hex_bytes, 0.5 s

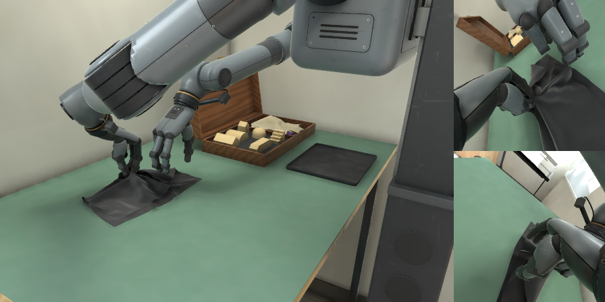R -111 356 883, 1 100 1, -58 1 -81, 69, tips 17 4 124, 27 89 124, 6 90 124, -13 40 66. L -236 396 910, 1 100 0, -54 1 -84, 0, tips 17 -42 122, 24 -57 124, 6 -54 123, -14 -43 57. Base. Camera 1224, 1 34 94, 100 -4 0

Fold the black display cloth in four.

81D95E8D27F980279B45D800800800800800800800800800800800800800800800800800800FFF800800800800800800800800800800800800800800800
